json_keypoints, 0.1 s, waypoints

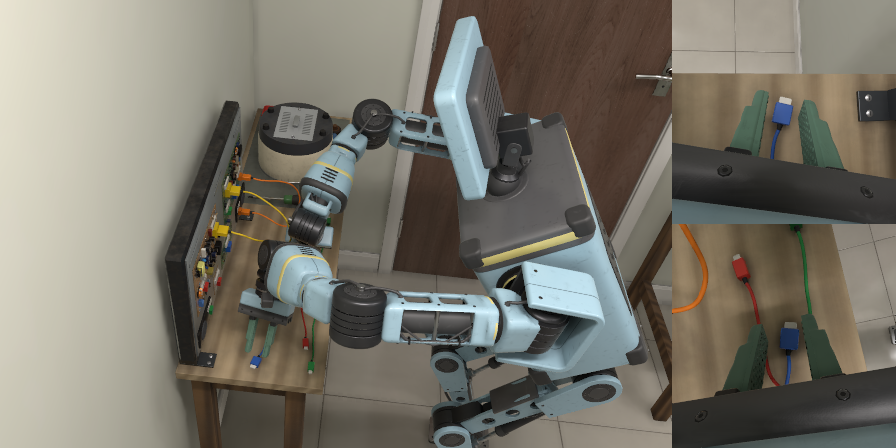R 529 -144 52, -1 -59 -81, -100 1 1, 32. L 608 202 53, 12 58 -80, 98 -22 -1, 29. Base. Camera 446 1060 1248, 2 -73 -68, -99 -9 7
{"right": {"points": [530.5, -72.5, 148.7, 555.0, -144.0, 51.9, 503.1, -143.3, 52.2]}, "left": {"points": [593.2, 131.6, 149.1, 631.7, 196.3, 52.5, 584.0, 207.1, 53.0]}, "base": [0.0, 0.0, 0.000]}

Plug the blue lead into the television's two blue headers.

{"right": {"points": [531.2, -66.6, 142.8, 556.4, -137.7, 46.0, 504.6, -137.3, 46.1]}, "left": {"points": [594.9, 125.9, 143.0, 634.2, 190.5, 46.7, 586.5, 201.3, 46.9]}, "base": [0.1, -0.1, 0.000]}
